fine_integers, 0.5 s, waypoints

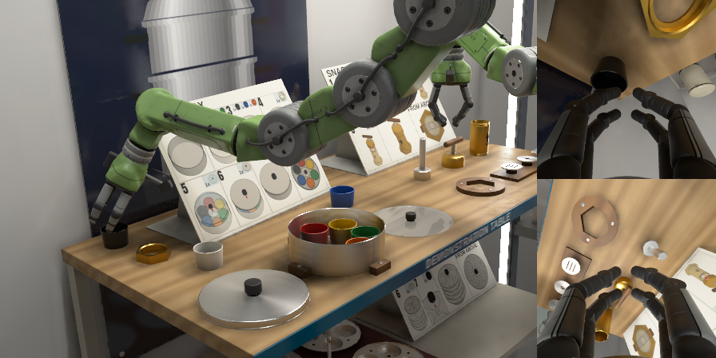R 593 -284 146, 0 0 -100, 68 73 0, 13, tips 18 -14 146, 18 14 147, -18 14 146, -18 -14 146. L 646 576 70, 26 46 -85, -87 49 0, 15, tips 18 16 146, 18 -16 146, -18 -16 146, -18 15 146. Base. Camera -659 868 562, 84 -43 -31, -47 -88 -6
59256,-28439,14625,11447,29255,8,1250,1842,-1432,14635,1842,1418,14663,-1842,1431,14644,-1842,-1432,14643,64560,57594,6964,-13330,22799,3780,1533,1829,1568,14627,1842,-1565,14608,-1842,-1552,14647,-1842,1508,14606,0,0,0

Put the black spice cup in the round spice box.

59251,-28495,14603,11482,29262,18,1268,1842,-1438,14647,1842,1425,14658,-1842,1412,14647,-1842,-1413,14647,64909,58087,4612,-13325,22784,3756,487,1829,975,14627,1842,-1011,14612,-1842,-880,14654,-1842,954,14611,-4,-10,-2
